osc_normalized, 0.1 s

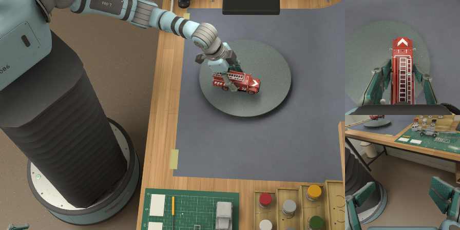R 418 -311 828, 28 76 -59, 92 -38 -5, 120. L 465 508 857, 36 21 -91, 52 -86 0, 54. Camera 1015 -141 2210, -39 27 -88, 69 72 -9

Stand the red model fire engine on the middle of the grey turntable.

[0.000, 0.000, 0.000, 0.000, 0.000, 0.000, -1.00, -0.020, 0.081, -0.016, -0.009, 0.005, 0.076, 0.26]
